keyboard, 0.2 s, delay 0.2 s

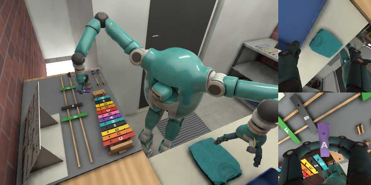R -317 720 828, -2 100 -2, 0 2 100, 19, tips 0 -19 130, 12 17 131, -12 17 131. L 427 566 339, 0 100 0, -85 0 53, 126, tips 0 75 145, 12 -74 147, -12 -74 147. Base. Camera 1646, 5 65 76, 100 -8 0

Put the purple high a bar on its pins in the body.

R> d34 f5 w3 i1 q8 x15
